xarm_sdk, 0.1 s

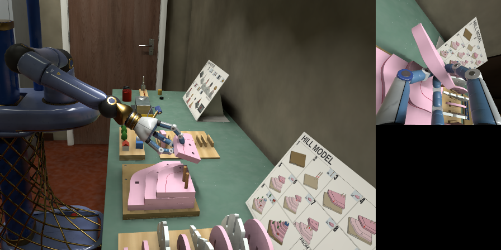R 492 -518 165, 85 -31 -42, -10 -89 44, 16, tips 0 -14 143, 20 11 147, -10 2 142. Base. Camera 294 -1454 617, 22 90 -36, 98 -20 9
arm.set_servo_cartesian([492.1, -518.5, 164.8, 133.8, -52.6, 32.9])
arm.set_gripper_position(94)
arm.move_thumb(0.0, -13.9, 143.1)
arm.move_index(20.3, 11.1, 146.5)
arm.move_middle(-10.4, 2.1, 142.1)
base.move(0.0, 0.0, 0.0)

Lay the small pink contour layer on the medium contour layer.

arm.set_servo_cartesian([476.7, -563.8, 173.9, 123.3, -59.4, 36.4])
arm.set_gripper_position(7)
arm.move_thumb(0.0, -9.0, 141.4)
arm.move_index(4.0, -0.3, 138.0)
arm.move_middle(-1.9, 6.5, 139.5)
base.move(0.1, 0.2, 0.0)
